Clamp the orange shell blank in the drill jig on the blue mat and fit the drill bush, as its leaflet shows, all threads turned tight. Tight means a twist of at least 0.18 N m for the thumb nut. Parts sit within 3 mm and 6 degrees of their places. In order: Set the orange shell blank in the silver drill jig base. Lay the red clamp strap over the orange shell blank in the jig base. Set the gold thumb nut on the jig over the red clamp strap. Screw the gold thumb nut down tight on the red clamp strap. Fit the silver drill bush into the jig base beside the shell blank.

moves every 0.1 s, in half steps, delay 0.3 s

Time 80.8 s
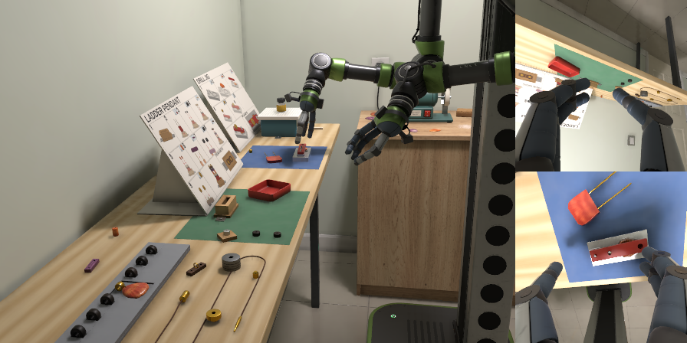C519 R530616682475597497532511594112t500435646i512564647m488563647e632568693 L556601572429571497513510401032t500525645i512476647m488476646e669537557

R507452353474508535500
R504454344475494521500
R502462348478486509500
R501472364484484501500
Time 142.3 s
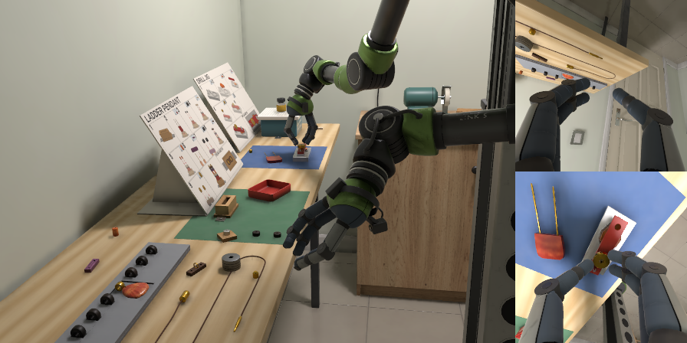C519 R529621687501600501587499549020t500481645i512518647m488518647e570554614 L512601445429571497514510401032t500525645i512476647m488476646e625537430

R502502498
hold
hold
Rt500503500i500496500m500496500
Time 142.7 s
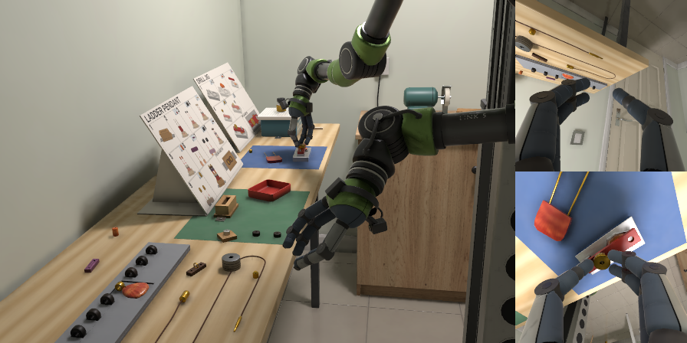C519 R529622687500600500564500577020t500481645i512518647m488518647e567549620 L512601445429571497514510401032t500525645i512476647m488476646e625537430

Rt500505500i500495500m500495500
Ri500495500m500495500
Rt500499500i500495500m500499500
Rt500499500i500495500
Rt500501499i500499499m500498499
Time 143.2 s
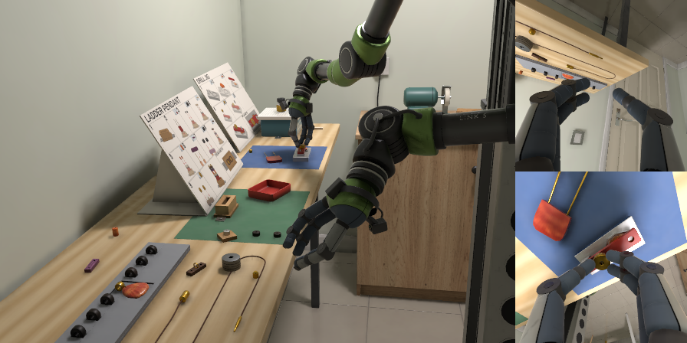C519 R529622687500600500564500577014t500483646i512514647m488515647e567548621 L512601445429571497514510401032t500525645i512476647m488476646e625537430

Rt500507498i500496498m500494498
hold
hold
hold
R500502498t500505498i500496498m500495498
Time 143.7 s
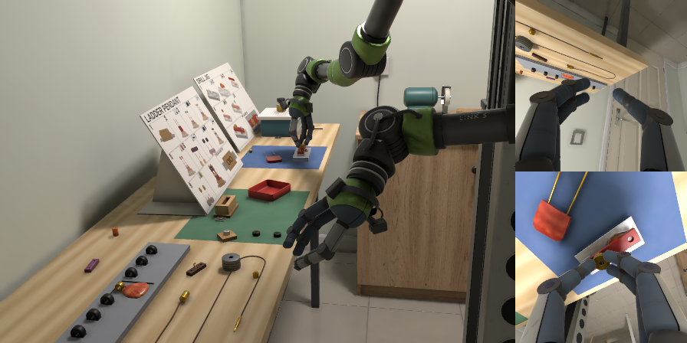C519 R529622687500600500564500577011t500485645i512512646m488514647e567549621 L512601445429571497514510401032t500525645i512476647m488476646e625537430

R500508498t500505498i500495498m500494498
R500514498t500505498i500494498m500493498
R500518496t500506498m500493497
R500520498500506500500i500493497m500492497
R500520498500520500500t500507498i500492497m500491497
R500522498500534500500
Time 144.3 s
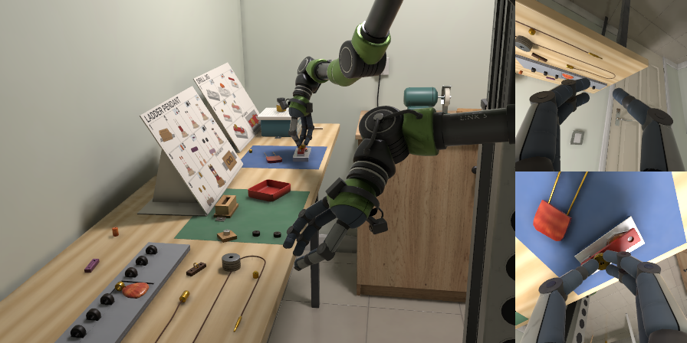C519 R529622687500600500564500577008t500488644i512511646m488514647e567548621 L512601445429571497514510401032t500525645i512476647m488476646e625537430

R500524498500544500500t500509497i500491497m500490497
R500524498498546500500i500490496m500489496
R500524498498548498500t500510496m500488496
R500524498498548498500
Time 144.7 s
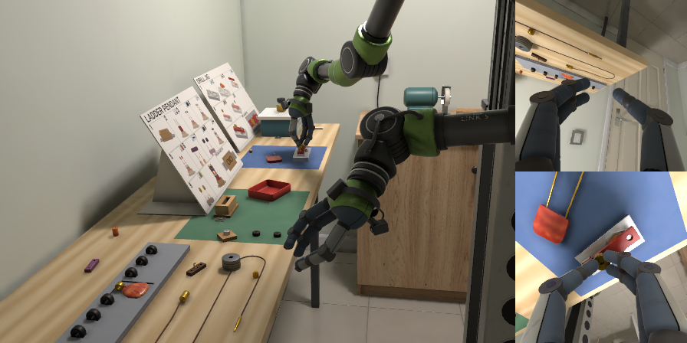C519 R529622687500600501570500571008t500488643i512512646m488514646e568549620 L512601444429570497513510401032t500525645i512476647m488476646e625537430

R500526498498548498500t500512495i500488495m500487495
R500526496498546500500
R500526496498546500500t500513495i500487495m500486495
R500524496500546500500t500514494i500486494m500485494
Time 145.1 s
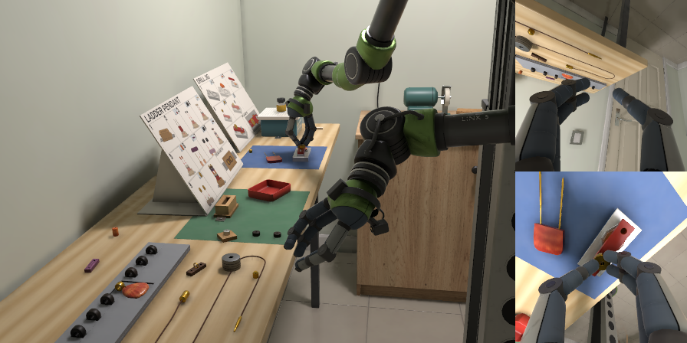C519 R529622687500600500587500550008t500488643i512512646m488514647e570552616 L512601444429570497514510401032t500525645i512476647m488476646e625537430

R500526496498548500500
R500526496498548500500t500515493i500485493m500484493
R500526498498548500500
R500526498498546500500t500517492i500484493m500482493
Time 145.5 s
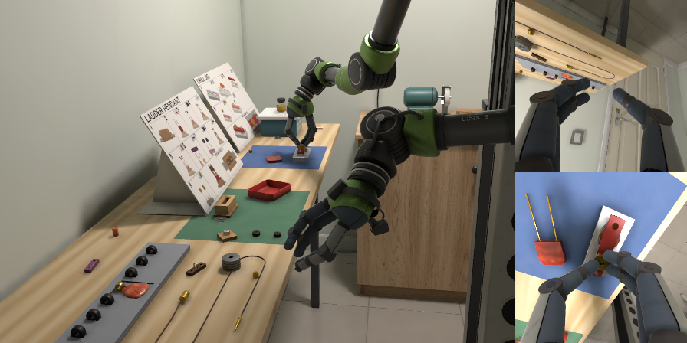C519 R529622687500600501597500525008t500488643i512512646m488514646e572556611 L512601444429570497514510401032t500525645i512476647m488476646e625537430

R500526496498546500500
R500528496498546498500t500518491i500482492m500481492
R498528496498548498500
R498528496498548500500t500520491i500481492m500480492
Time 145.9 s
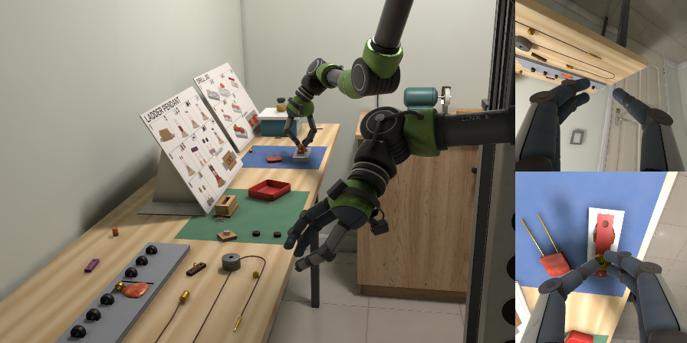C519 R529623687499600501600501498008t500489643i512512646m488515646e573558606 L512601444429570497514510401032t500525645i512476647m488476646e625537430

R500528496498548500500
R500528496498548500500t500521490i500480491m500478491
R498528496498548500500
R498528496498548500500
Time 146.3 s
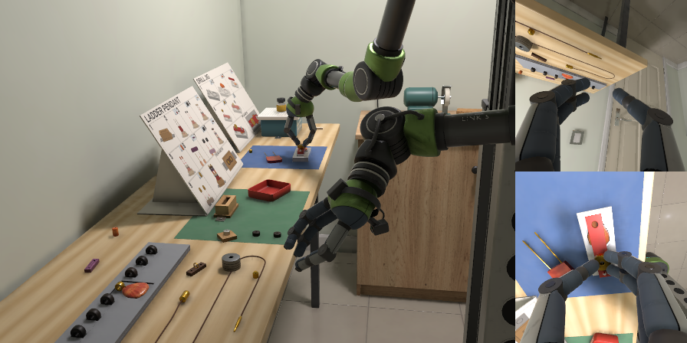C519 R529623687500600501597500475008t500489643i512512646m488515646e573560602 L512601444429570497514510401032t500525645i512476647m488476646e625537430

R498528496498546500500
R498528498498546500500
R498528498498548500500
R498530498498542500500
